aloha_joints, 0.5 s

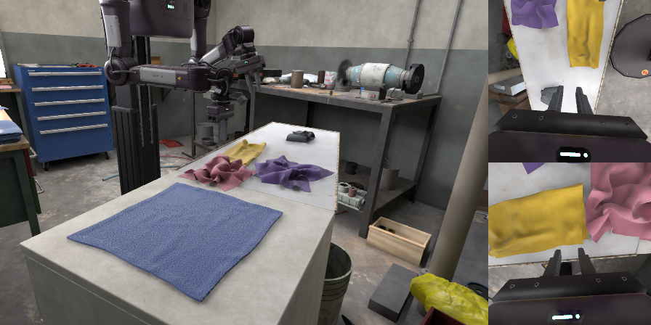R joints -6 -1 -10 98 -41 -93 52, 388 -105 872, 0 0 -100, -1 -100 0, 33. L joints -8 10 -21 127 -2 -100 -65, 411 126 1026, 30 0 -96, -96 0 -30, 24. Torso joints 885. Base. Camera 910 -1006 1160, -40 85 -34, 90 44 4
[-0.143, 0.178, -0.371, 2.217, -0.033, -1.738, -1.130, 0.22, -0.103, -0.020, -0.183, 1.709, -0.724, -1.626, 0.910, 0.30, 0.885, 0.000, 0.000, 0.000]

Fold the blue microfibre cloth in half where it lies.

[-0.142, 0.181, -0.373, 2.218, -0.031, -1.740, -1.130, 0.22, -0.108, -0.010, -0.181, 1.725, -0.738, -1.615, 0.893, 0.30, 0.885, 0.000, 0.000, 0.000]
